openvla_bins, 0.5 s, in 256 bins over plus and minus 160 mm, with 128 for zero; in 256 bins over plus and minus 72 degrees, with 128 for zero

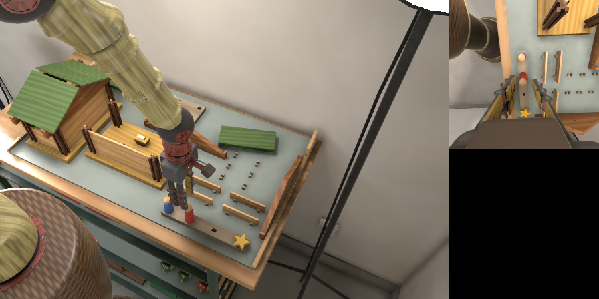R -108 122 1036, -1 63 78, 45 -69 57, 38. Base. Camera 1025, 0 -63 -77

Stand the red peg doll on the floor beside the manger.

131 136 130 128 128 128 73 128 128 128
